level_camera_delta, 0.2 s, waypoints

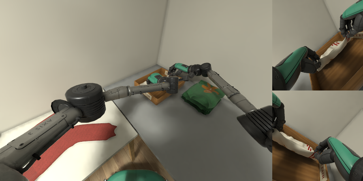R 260 393 577, -34 88 35, -52 -48 71, 0, tips 17 44 122, 22 58 126, 4 56 125, -12 52 122, -28 53 110. L 123 397 467, -6 92 38, 34 38 -86, 0, tips 18 -46 121, 22 -60 126, 4 -56 125, -12 -53 121, -28 -54 110. Base. Head 0 36. Camera 483, 0 70 72, 100 0 0

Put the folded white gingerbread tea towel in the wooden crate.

R508506489496497497500t501515493i499487495m500496498r500501500l500500500 L509506489496499498501t500486494i498514495m499504498r500500500l500500500 B500500500
